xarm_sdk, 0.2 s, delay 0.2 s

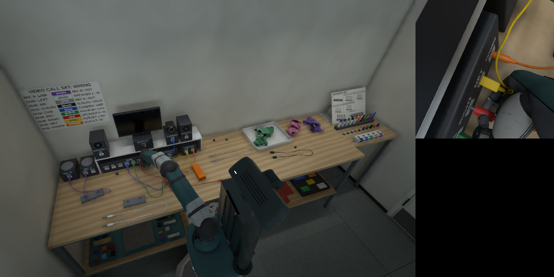R 321 -724 35, 67 -48 -57, -66 -3 -75, 1, tips 16 35 106, 18 57 109, 6 45 63. Base. Camera 264 490 1282, -27 -70 -66, -94 33 3
arm.set_servo_cartesian([320.8, -723.9, 34.5, -127.1, -20.0, -111.4])
arm.set_gripper_position(10)
arm.move_thumb(16.1, 35.0, 105.7)
arm.move_index(18.3, 57.0, 108.8)
arm.move_middle(6.4, 45.2, 62.6)
base.move(0.0, 0.0, 0.0)

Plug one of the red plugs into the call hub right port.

arm.set_servo_cartesian([322.8, -729.3, 32.8, -127.1, -20.3, -111.0])
arm.set_gripper_position(1)
arm.move_thumb(19.6, 51.3, 97.0)
arm.move_index(22.3, 40.0, 97.8)
arm.move_middle(6.4, 45.3, 62.6)
